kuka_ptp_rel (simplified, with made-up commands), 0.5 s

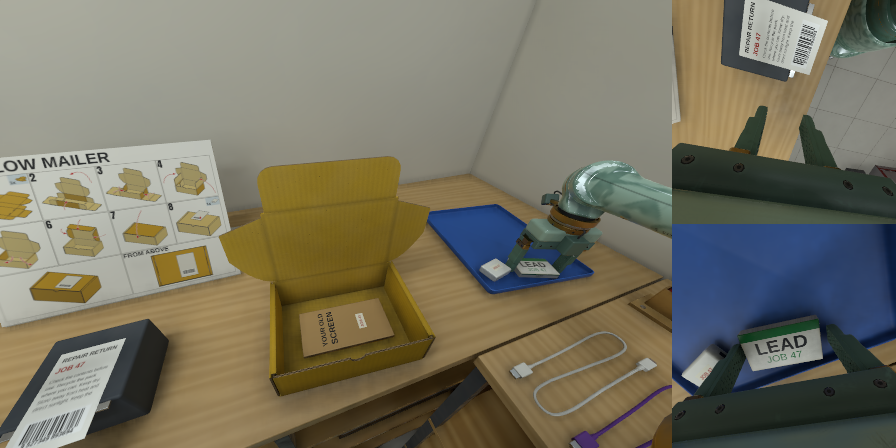R joints 127 98 -113 97 123 -111 57, 381 -587 16, 0 0 -100, -37 -93 0, 98. L joints 118 75 -76 127 164 -140 19, 384 329 170, 0 -1 -100, -100 0 0, 40. Torso joints 213. Base. Head -20 37. Camera 204 -30 410, 75 -27 -60, -34 -94 0

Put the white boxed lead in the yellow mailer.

R: PTP_REL {A1 -0.07, A2 -0.12, A3 0.01, A4 -0.13, A5 -0.01, A6 0.08, A7 -0.10}
R: GRIP(90.2)
